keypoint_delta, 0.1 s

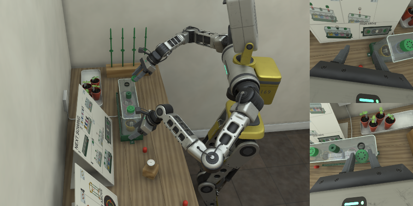R -49 1030 1400, -66 73 -18, -25 0 97, 38. L -40 1074 1032, -63 77 14, 21 0 98, 68. Base. Camera 1231, 4 65 76, 100 -5 0

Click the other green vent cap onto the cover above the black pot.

R490502497490500537509500464 L500500500
